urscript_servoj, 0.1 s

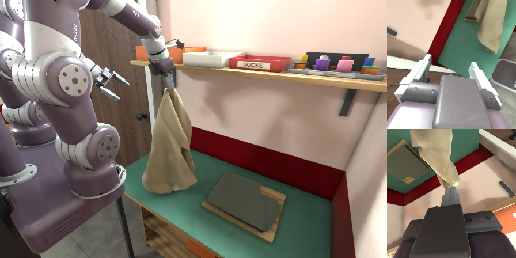R joints -12 -11 15 106 -1 40 -151, 445 -107 559, 49 10 -86, 23 94 24, 3. L joints 27 -8 26 114 65 49 -155, 437 206 489, 55 -50 -67, -83 -27 -48, 94. Torso joints 875. Base. Camera -112 -598 717, 75 50 -43, 56 -83 1
servoj([-0.2124, -0.2004, 0.2624, 1.8464, -0.0123, 0.7037, -2.6284]) # right
rq_move(248) # right
servoj([0.4649, -0.1473, 0.4605, 1.9890, 1.1343, 0.8632, -2.6982]) # left
rq_move(0) # left
set_torso([0.875])
set_base([0.000, 0.000, 0.0000])

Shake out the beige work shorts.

servoj([-0.2137, -0.1999, 0.2640, 1.8490, -0.0124, 0.7039, -2.6550]) # right
rq_move(255) # right
servoj([0.4651, -0.1467, 0.4595, 1.9868, 1.1324, 0.8653, -2.6949]) # left
set_base([0.000, 0.000, 0.0002])
